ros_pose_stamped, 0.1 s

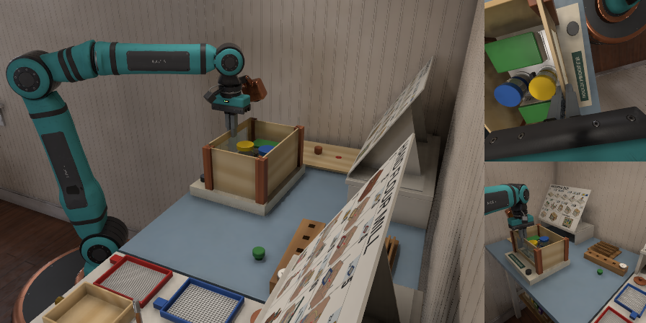R 512 73 167, 0 0 -100, -92 40 0, 4. Base. Camera 674 -1053 616, -10 89 -44, 99 11 -2
pose: {position: {x: 0.5117, y: 0.0730, z: 0.1671}, orientation: {x: 0.547, y: -0.837, z: 0.000, w: 0.001}}
gripper: {position: 0.0040}
base: {forward: 0.0000, left: 0.0000, turn_left: 0.000}

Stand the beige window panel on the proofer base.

pose: {position: {x: 0.5113, y: 0.0730, z: 0.1571}, orientation: {x: 0.547, y: -0.837, z: 0.000, w: 0.000}}
gripper: {position: 0.0003}
